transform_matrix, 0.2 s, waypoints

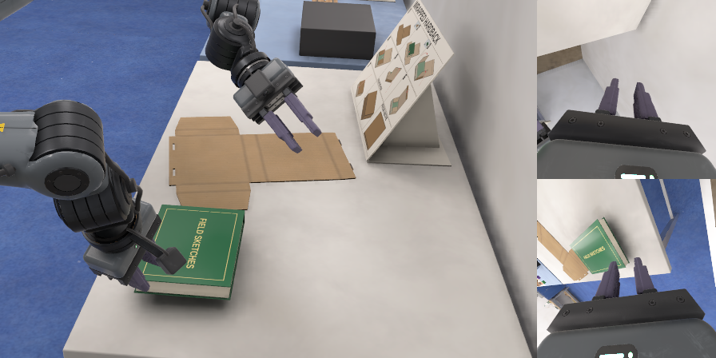R 393 -351 1003, 7 49 -87, -25 -84 -49, 28. L 581 -126 1114, 67 -59 -45, 69 27 67, 29. Base. Camera 638 -1035 1577, -10 85 -51, 99 14 4
right matrix: 0.965 -0.251 0.074 0.393 -0.254 -0.836 0.487 -0.351 -0.060 -0.488 -0.871 1.003; gripper: 0.028
left matrix: 0.275 0.693 0.666 0.581 0.760 0.268 -0.592 -0.126 -0.589 0.669 -0.453 1.114; gripper: 0.029
base: 0.000 0.000 0.000

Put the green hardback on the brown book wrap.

right matrix: 0.972 -0.226 0.067 0.395 -0.229 -0.839 0.493 -0.344 -0.055 -0.495 -0.867 0.997
left matrix: 0.393 0.685 0.613 0.565 0.771 0.117 -0.626 -0.125 -0.501 0.719 -0.482 1.097
